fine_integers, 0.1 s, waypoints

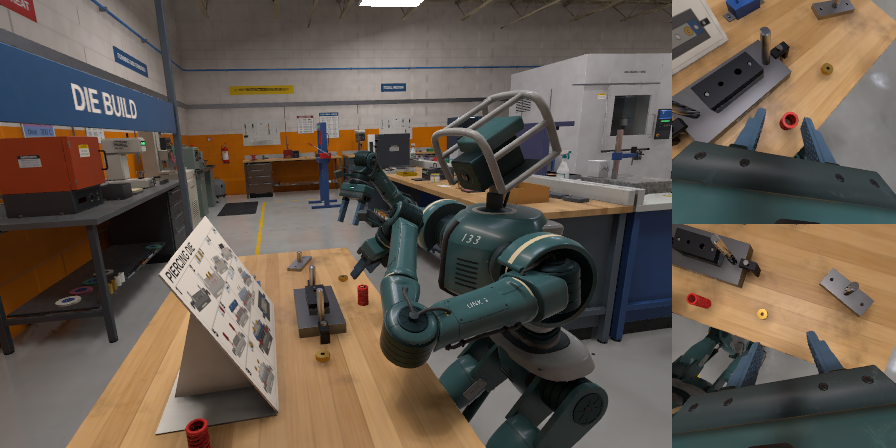R 320 -367 176, 35 20 -91, 52 -86 1, 62. L 341 -77 105, 36 -53 -77, -83 -56 0, 50. Base. Camera 548 807 445, -15 -96 -23, -99 17 -4
31967,-36748,17588,-28672,-7989,-6069,6170,34137,-7699,10476,23723,-12596,8667,4983,0,0,0

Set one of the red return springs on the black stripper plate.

31980,-36727,17583,-28658,-8043,-6026,6170,33448,-9317,9373,23292,-13117,8609,4983,6,13,-5
